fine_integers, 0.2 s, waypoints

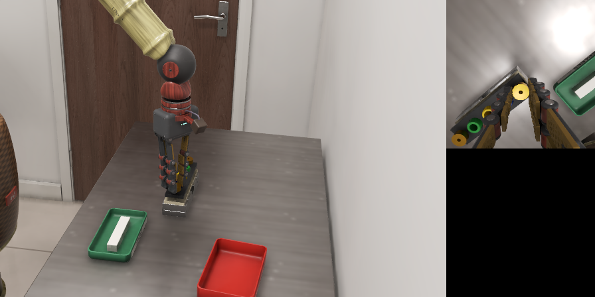R 644 -88 92, 1 0 -100, -66 -75 0, 24. Camera 821 -1221 747, -6 89 -45, 99 9 5
64425,-8769,9175,-29393,11030,-126,2429

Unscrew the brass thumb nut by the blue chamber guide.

64515,-8771,9119,-30824,6171,-216,3934
